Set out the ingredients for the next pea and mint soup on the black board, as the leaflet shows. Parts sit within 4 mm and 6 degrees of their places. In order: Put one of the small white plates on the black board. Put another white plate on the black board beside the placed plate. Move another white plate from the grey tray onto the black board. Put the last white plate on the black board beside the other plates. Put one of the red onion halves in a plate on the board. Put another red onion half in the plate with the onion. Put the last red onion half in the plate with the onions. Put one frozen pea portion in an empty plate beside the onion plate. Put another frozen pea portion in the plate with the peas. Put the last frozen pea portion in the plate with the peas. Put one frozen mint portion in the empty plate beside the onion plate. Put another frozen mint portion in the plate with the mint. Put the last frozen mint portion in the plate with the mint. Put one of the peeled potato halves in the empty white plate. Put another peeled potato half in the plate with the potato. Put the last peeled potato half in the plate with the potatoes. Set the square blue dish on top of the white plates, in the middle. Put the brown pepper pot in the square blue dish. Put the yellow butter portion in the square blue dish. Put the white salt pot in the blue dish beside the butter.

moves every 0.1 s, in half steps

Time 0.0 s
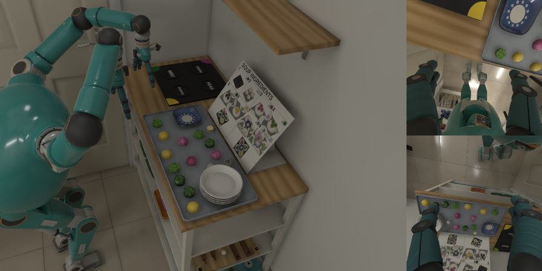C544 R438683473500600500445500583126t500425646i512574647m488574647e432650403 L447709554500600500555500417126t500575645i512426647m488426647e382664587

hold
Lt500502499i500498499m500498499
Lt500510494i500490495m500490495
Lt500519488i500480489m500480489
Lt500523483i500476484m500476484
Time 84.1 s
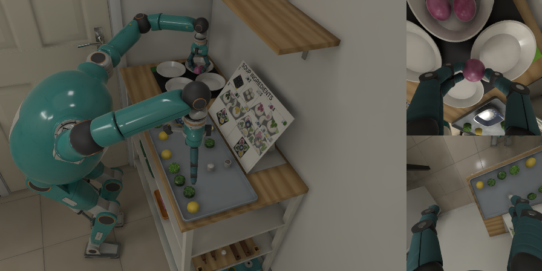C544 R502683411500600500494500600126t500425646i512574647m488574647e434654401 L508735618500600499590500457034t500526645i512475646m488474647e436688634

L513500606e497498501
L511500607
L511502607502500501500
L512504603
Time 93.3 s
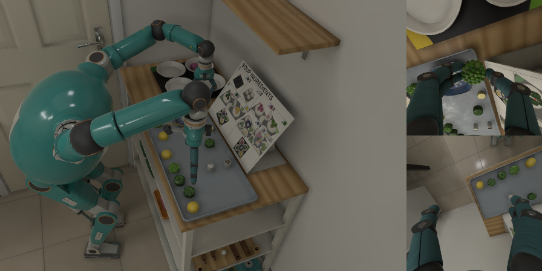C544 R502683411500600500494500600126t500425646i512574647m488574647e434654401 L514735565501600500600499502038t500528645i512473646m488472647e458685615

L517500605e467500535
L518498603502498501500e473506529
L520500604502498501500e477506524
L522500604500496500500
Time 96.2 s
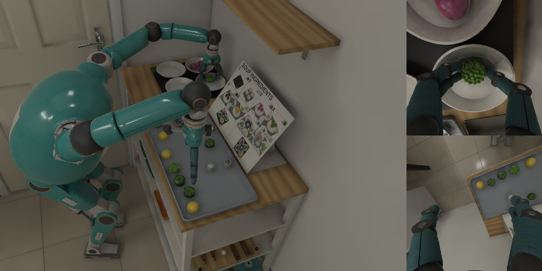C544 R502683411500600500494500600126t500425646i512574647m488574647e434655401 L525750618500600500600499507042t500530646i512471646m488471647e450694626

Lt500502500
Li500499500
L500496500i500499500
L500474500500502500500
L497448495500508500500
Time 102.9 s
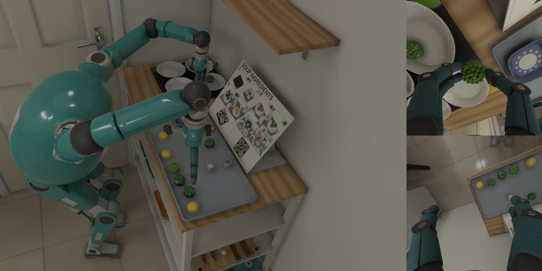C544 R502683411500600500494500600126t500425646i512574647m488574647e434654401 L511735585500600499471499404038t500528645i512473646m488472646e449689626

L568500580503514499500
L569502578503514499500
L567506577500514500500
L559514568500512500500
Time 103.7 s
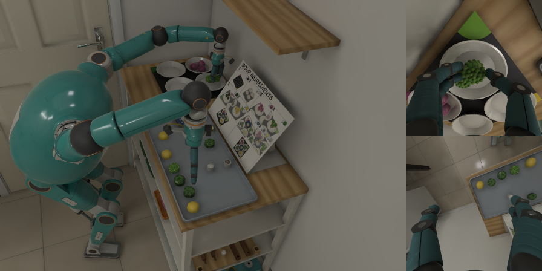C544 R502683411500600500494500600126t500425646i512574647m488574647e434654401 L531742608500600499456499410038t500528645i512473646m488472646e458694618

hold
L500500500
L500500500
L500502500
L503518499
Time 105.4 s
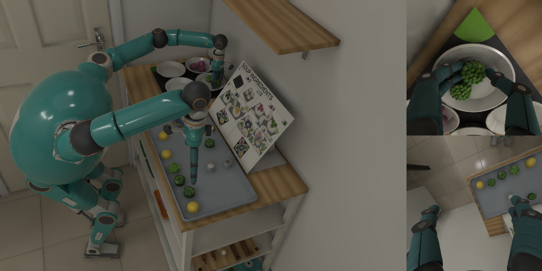C544 R502683411500600500494500600126t500425646i512574647m488574647e434654401 L532750607500600500457500410041t500529645i512472646m488471646e458698619

Lt500502500
L500496500m500499500
L500474500t500501500i500499500m500499500
L497448495500498500500t500501500i500499500
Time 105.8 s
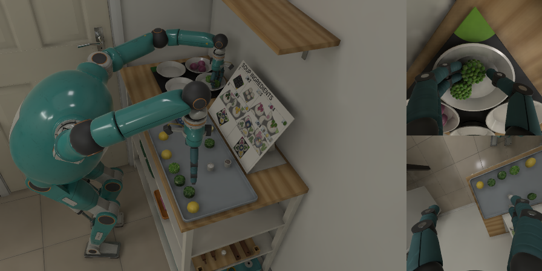C544 R502683411500600500494500600126t500425646i512574647m488574647e434654401 L532748607500600500457500410044t500531645i512470646m488469646e458697619

L488436473500496500500
L477438448500492500500t500501500
L466458425500490500500e487474506
L458480412500490500500e489480507
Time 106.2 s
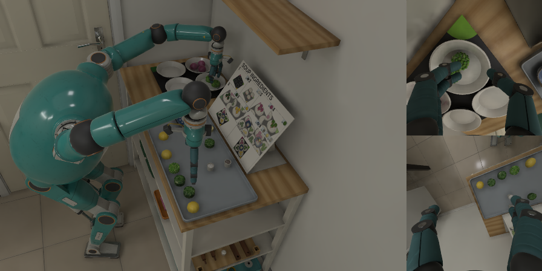C544 R502683411500600500494500600126t500425646i512574647m488574647e434654401 L527736597500600500461500408046t500532645i512469646m488469646e457692619

L455494407500490500500
L455498407499488502500
L456498405499488502500
L456500405500490500500
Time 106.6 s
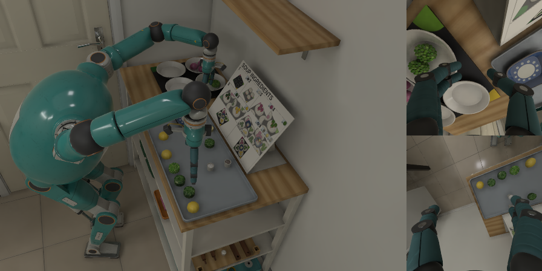C544 R502683411500600500494500600126t500425646i512574647m488574647e434654401 L517735578500600500469500405046t500532645i512469646m488469646e456690619

L456500405498490499500
L457500403497490501500
L457500403497488501500e523490470
L456500405499488502500e525486464
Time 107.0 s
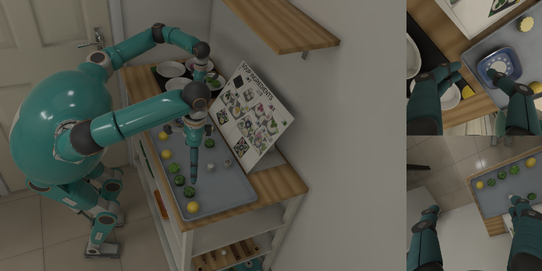C544 R502683411500600500494500600126t500425646i512574647m488574647e434654401 L508735560500600500475500403046t500532645i512469646m488469646e460689614

L455500407500490500500
L457500408500490500500
L460500417497490501500
L467500428497492501500
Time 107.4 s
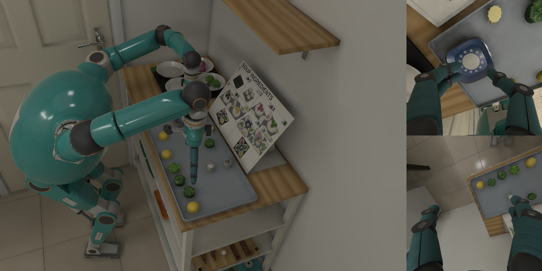C544 R502683411500600500494500600126t500425646i512574647m488574647e434654401 L499735540500600501483501401046t500532645i512469646m488469646e466687605

L474500445500494500500
L480500459500496500500
L489500477
hold
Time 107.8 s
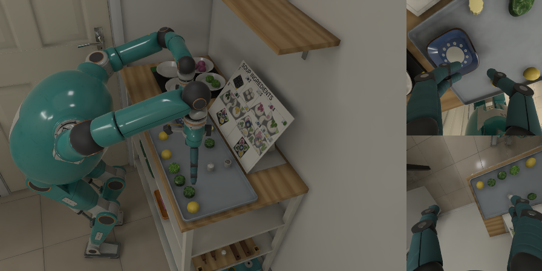C544 R502683411500600500494500600126t500425646i512574647m488574647e434654401 L493735529500600500487500401046t500532645i512469646m488469646e469686599

hold
hold
B500498499
B499494495
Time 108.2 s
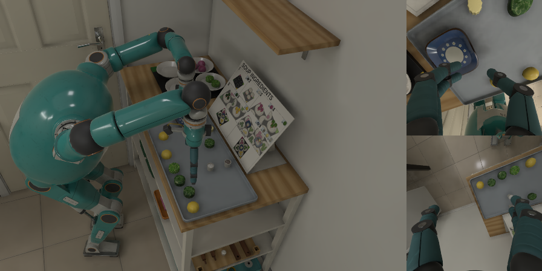C544 R502683411500600500494500600126t500425646i512574647m488574647e434654400 L493735529500600500487500401046t500532645i512469646m488469646e469686599

B497488490
B496481485
B495476481
B493471477
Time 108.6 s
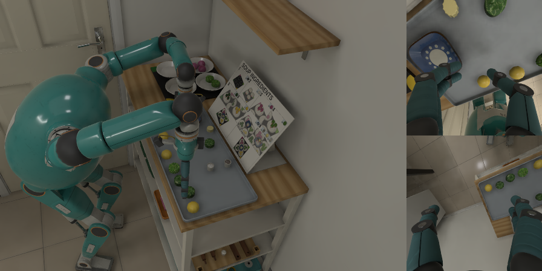C544 R496683396500600500499500600126t500425646i512574647m488574647e429654391 L493735514500600500482500402046t500532645i512469646m488469646e471686588

B492468474
B492466473
B492465472
B492465472
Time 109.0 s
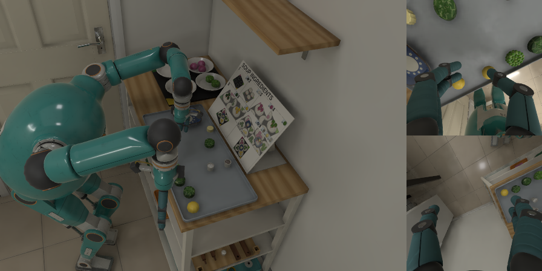C544 R484683372500600500507500600126t500425646i512574647m488574647e417654373 L490735490500600500474500404046t500532645i512469646m488469646e475686566

B492467473
B493471476
B494475480
B495479484
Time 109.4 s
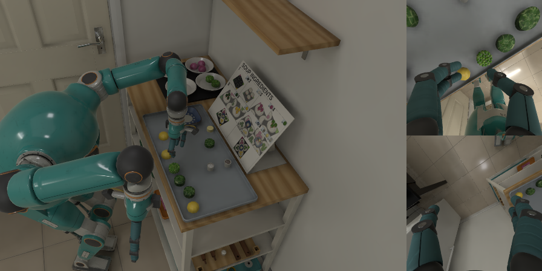C544 R472683352500600500514500599126t500425646i512574647m488574647e405654357 L487735470500600500467500406046t500532645i512469646m488469646e477686545

B497485488
B498491492
hold
hold
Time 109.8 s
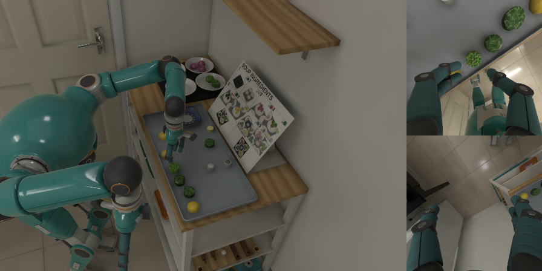C544 R468683347500600500516500599126t500425646i512574647m488574647e400654352 L485735464500600500465500406046t500532645i512469646m488469646e477686538

hold
hold
hold
hold
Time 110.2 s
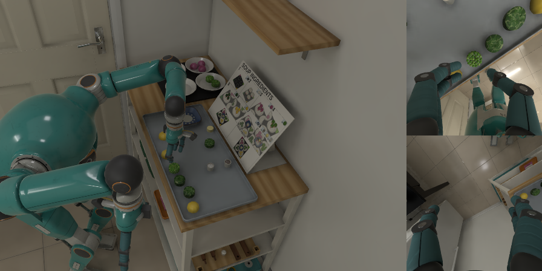C544 R469683347500600500516500599126t500425646i512574647m488574647e400654352 L486735465500600500465500406046t500532645i512469646m488469646e477686539

hold
L500526500t500503500i500497500m500497500
L501554498t500507500i500493500m500493500
L501570498
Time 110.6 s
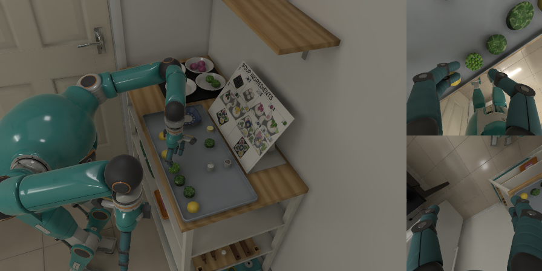C544 R469683347500600500516500599126t500425646i512574647m488574647e400654352 L486741465500600500465500406051t500535645i512467646m488466646e478689539

L500572500
L500560500
L500544500
L500522500
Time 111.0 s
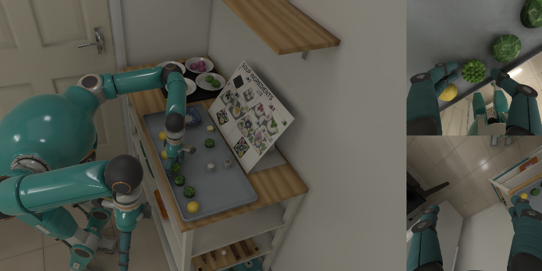C544 R469683347500600500516500599126t500425646i512574647m488574647e400654352 L486754465500600500465500406059t500539645i512462646m488462646e479696539

L500508500
L500500500
hold
Lt500496500i500504500m500504500
Lt500488500i500512500m500512500
hold
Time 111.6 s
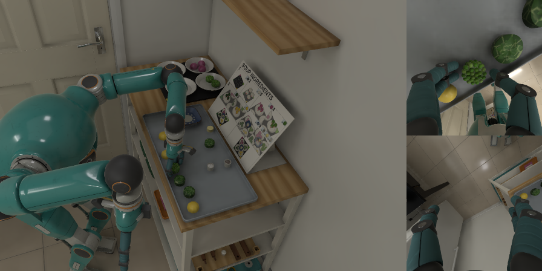C544 R469683347500600500516500599126t500425646i512574647m488574647e400654352 L486755465500600500465500406052t500535645i512466646m488466646e479696539

Lt500499500i500501500m500501500
Lt500496500i500503500m500503500
Lt500494499i500504499m500505499
L500496500i500506499
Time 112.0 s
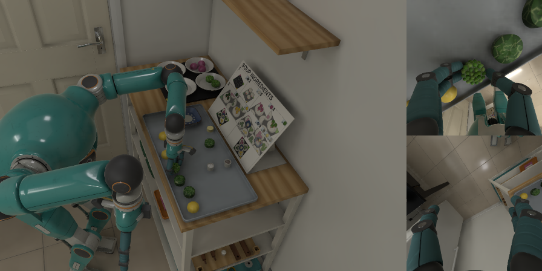C544 R469683347500600500516500599126t500425646i512574647m488574647e400654352 L486754465500600500465500406041t500529645i512471646m488471646e479696539

L500472500500498500500t500494499i500505499m500506499
L501444503500494500500
L504422518500488500500e488458517
L508416539500484500500t500494498e480452533
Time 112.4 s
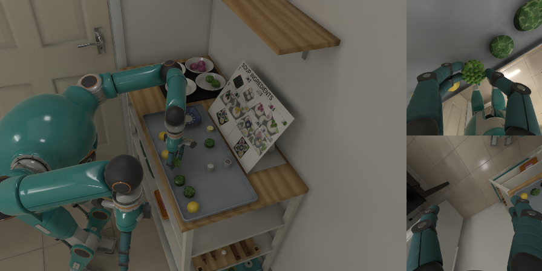C544 R469683347500600500516500599126t500425646i512574647m488574647e400654352 L486744466500600500470500405039t500528645i512473646m488472646e478691540

L517436569500480500500
L521466596502480501500
L523484607500480500500
L524496609500480500500
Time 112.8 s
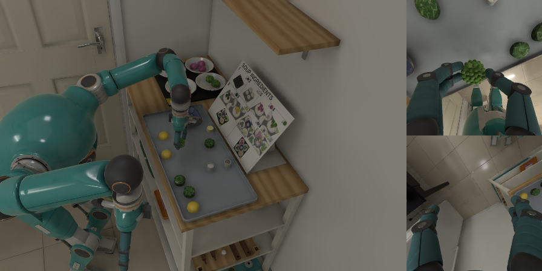C544 R469683347500600500516500599126t500425646i512574647m488574647e400654352 L490735484500600500484500401038t500528645i512473646m488472646e471687556

L524500609502480501500
L525502608502480501500e448498573
L525500608500480500500e446498566
L524500609500478500500e444498561
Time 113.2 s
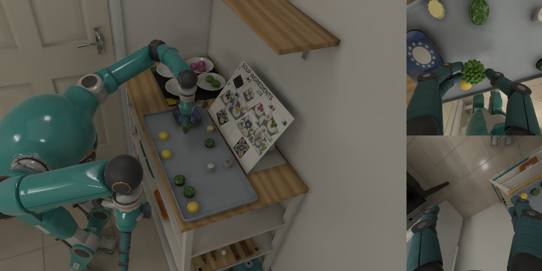C544 R469683347500600500516500599126t500425646i512574647m488574647e400654352 L496735507500600500499500400038t500528645i512473646m488472646e460687572

L523500609502480501500
L524500609503480499500
L525500608503480499500
L524500609500480500500
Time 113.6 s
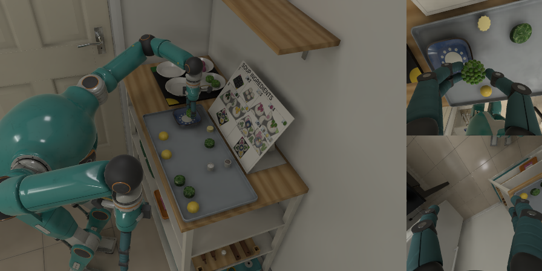C544 R469683347500600500516500599126t500425646i512574647m488574647e400655352 L501735528500600500513500401038t500528645i512473646m488472646e449687583

L523500609500480500500
L523500609502478501500
L525498608503480499500
L525500608501480498500
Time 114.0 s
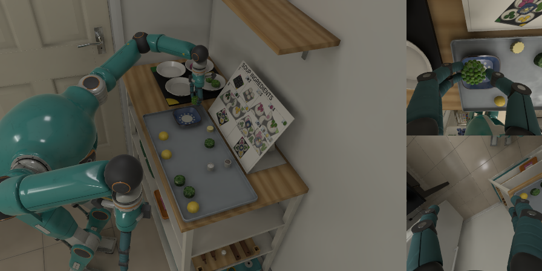C544 R469683347500600500516500599126t500425646i512574647m488574647e400655352 L507735554500600500529500404038t500528645i512473646m488472646e442688588

L523500607500480500500
L523500609502480501500e492496504
L524500609502480501500
L525500608503478499500
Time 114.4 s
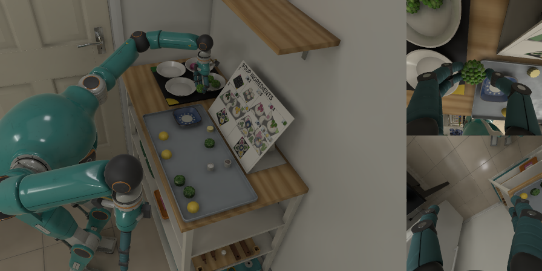C544 R469683347500600500516500599126t500425646i512574647m488574647e400654352 L513735577500600500543500410038t500528645i512473646m488472646e440688589

L523504607502478501500
L522504604501480498500
L519512595501482498500
L518522580502484501500
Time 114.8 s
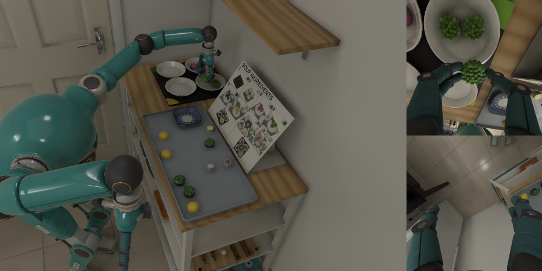C544 R469683347500600500516500599126t500425646i512574647m488574647e400654352 L518736599500600499556499417038t500528645i512473646m488472646e445690586

L513532549502488501500
L507536523503492499500
L501522509
L499508502500498500500
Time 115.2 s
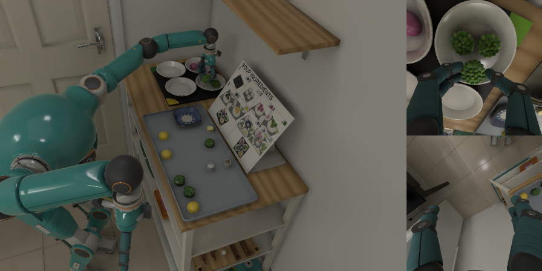C544 R469683347500600500516500599126t500425646i512574647m488574647e400654352 L519742606500600500562500421038t500528645i512473646m488472646e448693585

L501500498
hold
hold
hold
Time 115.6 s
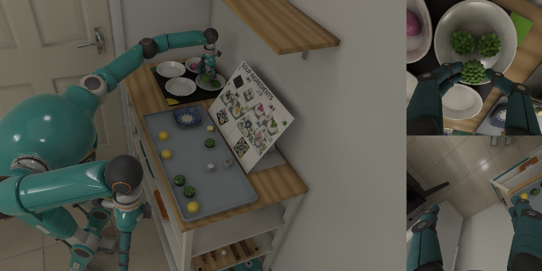C544 R469683347500600500516500599126t500425646i512574647m488574647e400654352 L519742606500600500562500421038t500528645i512473646m488472646e448693585

L502518501
L502534501
L503538499
L502530501
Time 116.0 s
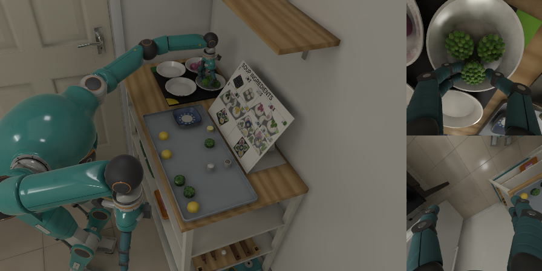C544 R469683347500600500516500599126t500425646i512574647m488574647e400654352 L520749606500600500562500421038t500528645i512473646m488472646e448695585

L500518500
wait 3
Lt500497500i500502500m500503500
Lt500500501i500500501m500501500
Lt500502500i500498500m500498500
Lt500503500i500497500m500497500
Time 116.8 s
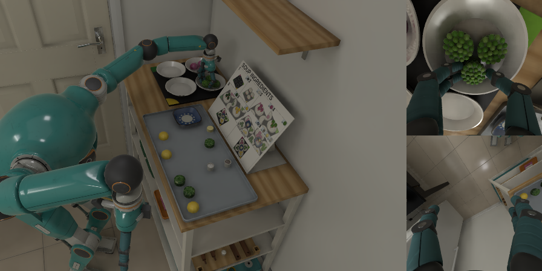C544 R469683347500600500516500599126t500425646i512574647m488574647e400654352 L520750606500600500562500421041t500530645i512471647m488471647e448695585

hold
hold
L500484500t500501500i500499500
L500458500500502500500t500501500i500499500
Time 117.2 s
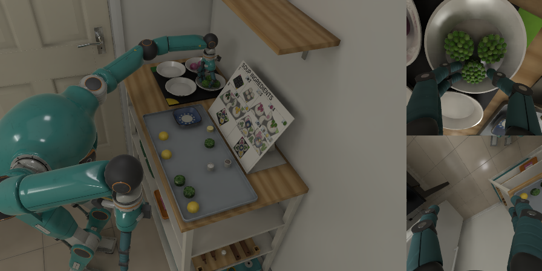C544 R469683347500600500516500599126t500425646i512574647m488574647e400654352 L520749606500600500562500421045t500531645i512470647m488469647e448695585

L500440481500506500500
L496436450500512500500t500501500
L493448422500516500500
L490470404500518500500e473478510
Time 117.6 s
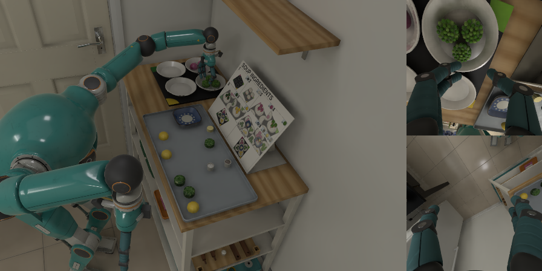C544 R469683347500600500516500599126t500425646i512574647m488574647e400654352 L519737596500600500555500417046t500532645i512469647m488469647e446691586

L491488396500518500500
L490498391500518500500
L491500389500518500500
L491500389497518501500
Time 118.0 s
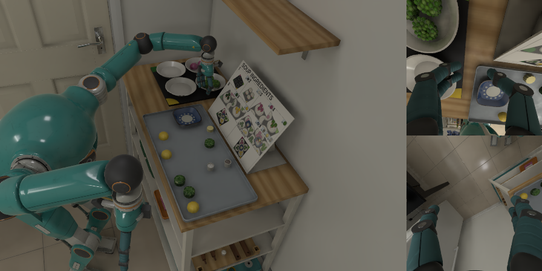C544 R469683347500600500516500599126t500425646i512574647m488574647e400655352 L516735571500600501542501409046t500532645i512469647m488469647e443689587

L491500389497518501500
L490500391498518499500
L490500391498516499500
L490500391499516502500e532494475
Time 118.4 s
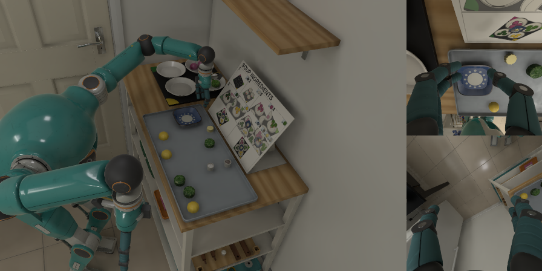C544 R469683347500600500516500599126t500425646i512574647m488574647e400654352 L513735547500600500530500405046t500532645i512469647m488469647e448689584

L490500391499518502500
L490500391498518499500
L490502391498518499500
L490500391500518500500
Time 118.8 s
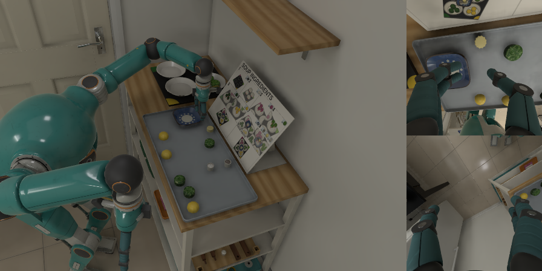C544 R469683347500600500516500599126t500425646i512574647m488574647e400654352 L511735524501600500517500401046t500532645i512469647m488469647e456688577

L490500391499518502500
L490500391499518502500
L490500391498518499500e544492439
L490500391498518499500e541492436
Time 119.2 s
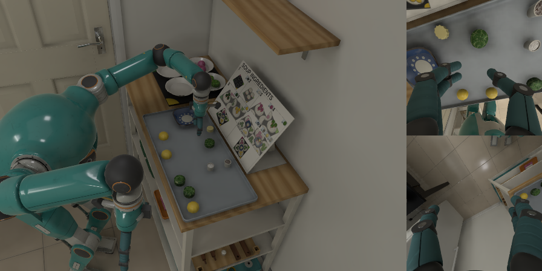C544 R469683347500600500516500599126t500425646i512574647m488574647e400654352 L508735501500600500504500400046t500532645i512469647m488469647e466688564

L488500391500518500500
L488500391500518500500
L490498391498518499500
L490500391498516499500
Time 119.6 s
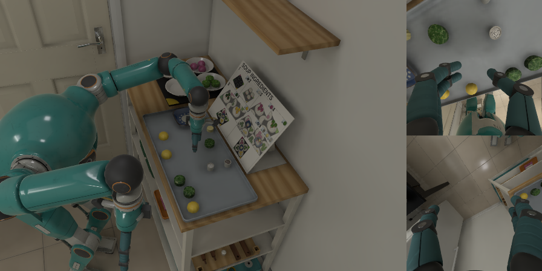C544 R469683347500600500516500599126t500425646i512574647m488574647e400654352 L506735480500600500492500400046t500532645i512469647m488469647e475688547

L490500391500516500500
L488500391500518500500
L488502391500518500500
L489504393498518499500
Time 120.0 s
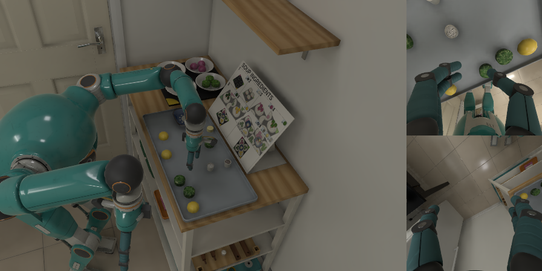C544 R469683347500600500516500599126t500425646i512574647m488574647e400654352 L503735457500600501480501402046t500532645i512469647m488469647e479689526

L489508399498518499500e501498410
L492516411498516499500
L494524435500512500500
L497536465500508500500
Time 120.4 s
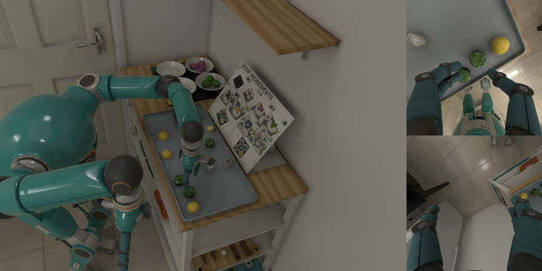C544 R469683347500600500516500599126t500425646i512574647m488574647e400654352 L501739437500600501468501405046t500532645i512469647m488469647e479690509

L498530487498506499500
L499516497
hold
hold
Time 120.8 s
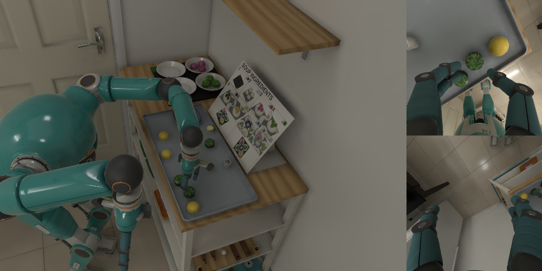C544 R469683347500600500516500599126t500425646i512574647m488574647e400654352 L501743437500600500466500406046t500532645i512469647m488469647e479692508

L504516499t500504500i500495500m500495500
L507534498t500507500i500493500m500493500
L505544497
L503544497
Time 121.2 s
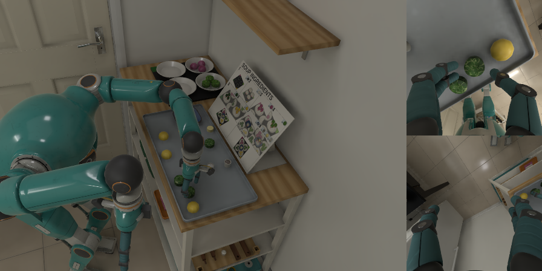C544 R469683347500600500516500599126t500425646i512574647m488574647e400654352 L502749436500600500466500406058t500538645i512463647m488463647e480695508

L501536498
L500526500
L502514501
hold
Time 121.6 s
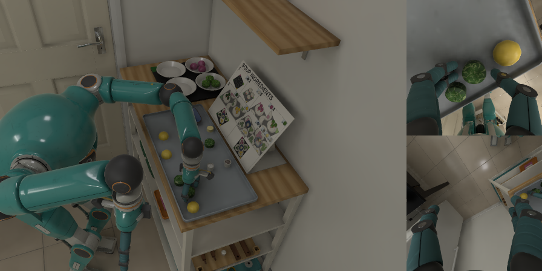C544 R469683347500600500516500599126t500425646i512574647m488574647e400654352 L502754436500600500466500406060t500539645i512462647m488462646e480698508

L500500500
hold
Lt500496500i500504500m500504500
Lt500488500i500512500m500512500
Li500512500m500512500
Lt500489500i500511500m500511500
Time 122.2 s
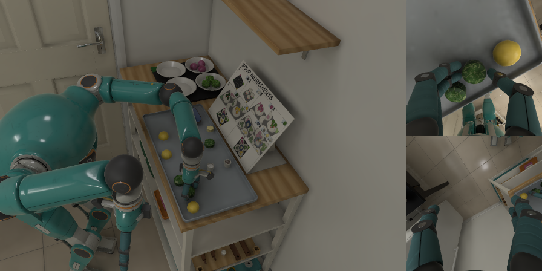C544 R469683347500600500516500599126t500425646i512574647m488574647e400654352 L502754436500600500466500406042t500530645i512471647m488471647e480698508

Lt500497499i500503499m500503499
Lt500495499i500503499m500504499
L500496500
L500472500500498500500t500493499i500504500m500506499
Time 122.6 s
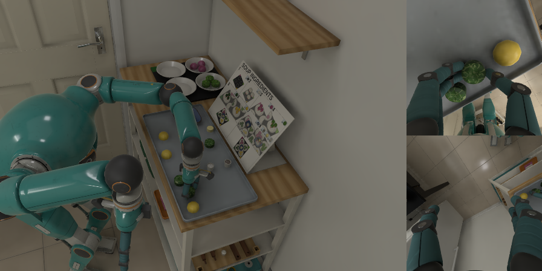C544 R469683347500600500516500599126t500425646i512574647m488574647e400654352 L502754436500600500466500406038t500528645i512474646m488473646e480698508

L499444504500494500500
L497422520500484500500i500504499
L493418540500474500500
L489438570500468500500i500504499m500506499
